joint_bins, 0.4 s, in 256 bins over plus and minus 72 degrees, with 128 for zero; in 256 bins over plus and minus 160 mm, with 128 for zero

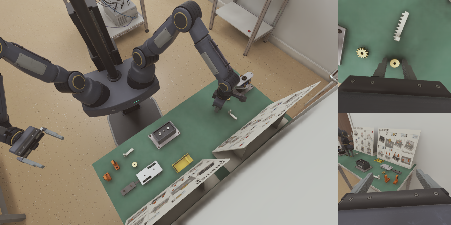R joints 36 4 -13 116 68 79 40, 406 -313 213, 68 71 -20, 73 -67 11, 110. L joints 22 27 -9 91 -16 53 -168, 437 451 16, 0 0 -100, 55 -83 0, 38. Torso joints 472. Base. Camera 777 53 890, -43 15 -89, 41 91 -4

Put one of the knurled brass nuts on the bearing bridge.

128 128 128 128 128 128 128 255 128 128 128 128 128 128 128 0 128 128 128 128
